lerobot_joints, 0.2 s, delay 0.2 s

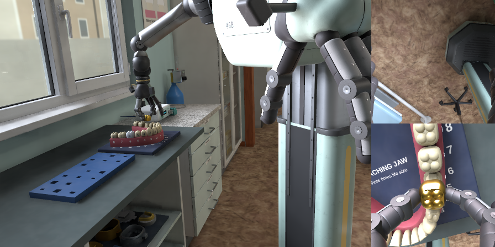R joints 68 114 -100 101 -59 3 -130, 188 -665 103, 0 -1 -100, -89 -46 0, 24, tips 0 -22 144, 23 78 145, 0 19 146, -23 77 145. L joints 2 130 -9 130 -58 26 -136, 353 433 313, 0 0 -100, 0 -100 0, 126, tips 0 76 145, 23 -74 147, 0 -74 147, -23 -74 147. Torso joints 784. Base. Camera 613 668 403, -41 -88 -24, -90 43 -7
{"right_j1.pos": 67.8, "right_j2.pos": 114.2, "right_j3.pos": -99.6, "right_j4.pos": 100.8, "right_j5.pos": -58.7, "right_j6.pos": 3.0, "right_j7.pos": -130.3, "right_grip.pos": 19, "right_thumb_x.pos": 0.0, "right_thumb_y.pos": -22.1, "right_thumb_z.pos": 144.4, "right_index_x.pos": 23.0, "right_index_y.pos": 77.9, "right_index_z.pos": 145.4, "right_middle_x.pos": 0.0, "right_middle_y.pos": 19.3, "right_middle_z.pos": 145.9, "right_ring_x.pos": -23.0, "right_ring_y.pos": 77.3, "right_ring_z.pos": 144.8, "left_j1.pos": 1.9, "left_j2.pos": 129.7, "left_j3.pos": -9.2, "left_j4.pos": 130.2, "left_j5.pos": -57.8, "left_j6.pos": 25.5, "left_j7.pos": -136.4, "left_grip.pos": 100, "left_thumb_x.pos": 0.0, "left_thumb_y.pos": 75.7, "left_thumb_z.pos": 144.9, "left_index_x.pos": 23.0, "left_index_y.pos": -74.1, "left_index_z.pos": 146.5, "left_middle_x.pos": 0.0, "left_middle_y.pos": -74.1, "left_middle_z.pos": 146.5, "left_ring_x.pos": -23.0, "left_ring_y.pos": -74.1, "left_ring_z.pos": 146.5, "t1.pos": 783.5, "forward.pos": 0.0, "left.pos": 0.0, "turn_left.pos": 0.0}

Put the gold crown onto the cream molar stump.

{"right_j1.pos": 67.1, "right_j2.pos": 112.0, "right_j3.pos": -103.6, "right_j4.pos": 99.2, "right_j5.pos": -54.1, "right_j6.pos": 2.6, "right_j7.pos": -129.9, "right_grip.pos": 7, "right_thumb_x.pos": 0.0, "right_thumb_y.pos": -14.6, "right_thumb_z.pos": 141.8, "right_index_x.pos": 23.0, "right_index_y.pos": 78.3, "right_index_z.pos": 144.9, "right_middle_x.pos": 0.0, "right_middle_y.pos": 7.6, "right_middle_z.pos": 141.8, "right_ring_x.pos": -23.0, "right_ring_y.pos": 77.3, "right_ring_z.pos": 144.7, "left_j1.pos": 1.9, "left_j2.pos": 129.7, "left_j3.pos": -9.2, "left_j4.pos": 130.2, "left_j5.pos": -57.8, "left_j6.pos": 25.5, "left_j7.pos": -136.4, "left_grip.pos": 100, "left_thumb_x.pos": 0.0, "left_thumb_y.pos": 75.7, "left_thumb_z.pos": 144.9, "left_index_x.pos": 23.0, "left_index_y.pos": -74.1, "left_index_z.pos": 146.5, "left_middle_x.pos": 0.0, "left_middle_y.pos": -74.1, "left_middle_z.pos": 146.5, "left_ring_x.pos": -23.0, "left_ring_y.pos": -74.1, "left_ring_z.pos": 146.5, "t1.pos": 783.6, "forward.pos": 0.0, "left.pos": 0.1, "turn_left.pos": 0.0}
